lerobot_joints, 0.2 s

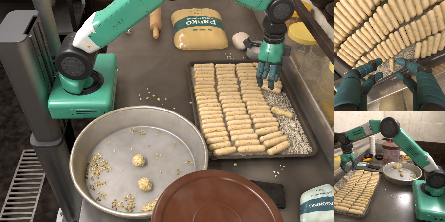R joints 4 44 68 -4 62 -60, 674 -55 137, 11 -7 -99, 54 84 0, 29, tips 18 -22 147, 18 23 146, -18 23 147, -18 -23 147. Torso joints 778. Camera 300 -850 784, 4 71 -70, 100 -4 1
{"j1.pos": 3.8, "j2.pos": 43.6, "j3.pos": 68.4, "j4.pos": -3.9, "j5.pos": 61.6, "j6.pos": -59.6, "grip.pos": 23, "thumb_x.pos": 18.4, "thumb_y.pos": -22.2, "thumb_z.pos": 146.9, "index_x.pos": 18.4, "index_y.pos": 22.7, "index_z.pos": 146.5, "middle_x.pos": -18.4, "middle_y.pos": 22.7, "middle_z.pos": 147.0, "ring_x.pos": -18.4, "ring_y.pos": -22.8, "ring_z.pos": 147.0, "t1.pos": 778.2}

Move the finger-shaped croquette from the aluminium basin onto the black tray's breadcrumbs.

{"j1.pos": 3.7, "j2.pos": 42.0, "j3.pos": 70.6, "j4.pos": -3.9, "j5.pos": 61.3, "j6.pos": -59.5, "grip.pos": 23, "thumb_x.pos": 18.4, "thumb_y.pos": -22.0, "thumb_z.pos": 147.0, "index_x.pos": 18.4, "index_y.pos": 23.4, "index_z.pos": 146.9, "middle_x.pos": -18.4, "middle_y.pos": 22.8, "middle_z.pos": 147.0, "ring_x.pos": -18.4, "ring_y.pos": -22.9, "ring_z.pos": 147.0, "t1.pos": 778.1}
